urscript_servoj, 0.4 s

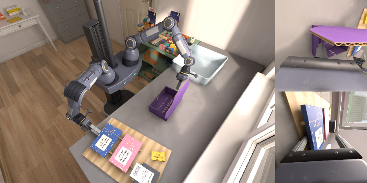R joints 52 53 -42 110 -76 -96 -81, 309 -515 69, 93 10 -34, 34 4 94, 99. L joints 14 54 18 77 -5 51 0, 569 117 112, 0 -50 -86, 0 -86 50, 0. Torso joints 515. Base. Camera 773 -610 953, -41 47 -78, 79 61 -5
servoj([0.9072, 0.9291, -0.7376, 1.9177, -1.3275, -1.6703, -1.4063]) # right
rq_move(25) # right
servoj([0.2370, 0.9338, 0.3089, 1.3471, -0.0883, 0.8955, 0.0020]) # left
rq_move(255) # left
set_torso([0.515])
set_base([0.000, 0.000, 0.0000])

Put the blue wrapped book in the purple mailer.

servoj([0.8763, 0.9247, -0.7194, 1.9151, -1.2995, -1.6397, -1.3928]) # right
rq_move(117) # right
servoj([0.2368, 0.9348, 0.3088, 1.3453, -0.0883, 0.8967, 0.0020]) # left
set_base([0.000, 0.000, 0.0003])
